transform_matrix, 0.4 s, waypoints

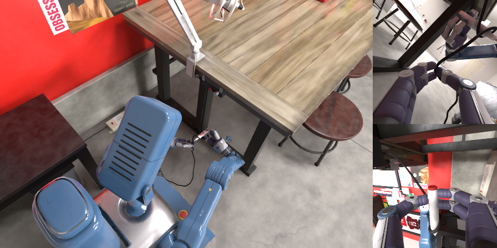R 600 122 401, 2 97 25, 3 25 -97, 11, tips 0 -17 130, 12 11 130, -12 11 130. L 540 161 258, 52 -84 13, -66 -30 69, 0, tips 0 11 146, 12 -5 147, -12 -3 147. Camera -26 -311 1491, 43 40 -81, 71 -70 3
right matrix: 0.999 0.031 0.019 0.600 -0.026 0.253 0.967 0.122 0.025 -0.967 0.254 0.401; gripper: 0.011; thumb: 0.000 -0.017 0.130; index: 0.012 0.011 0.130; middle: -0.012 0.011 0.130
left matrix: 0.541 -0.662 0.519 0.540 0.445 -0.299 -0.844 0.161 0.714 0.687 0.133 0.258; gripper: 0.000; thumb: 0.000 0.011 0.146; index: 0.012 -0.005 0.147; middle: -0.012 -0.003 0.147

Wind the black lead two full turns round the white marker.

right matrix: 0.998 -0.047 -0.047 0.592 0.054 0.173 0.983 0.123 -0.038 -0.984 0.176 0.400; gripper: 0.000; thumb: 0.000 0.006 0.113; index: 0.012 -0.007 0.118; middle: -0.012 -0.006 0.120
left matrix: 0.725 -0.556 0.405 0.566 0.323 -0.245 -0.914 0.158 0.608 0.794 0.002 0.271; thumb: 0.000 -0.029 0.116; index: 0.012 0.026 0.127; middle: -0.012 0.028 0.126
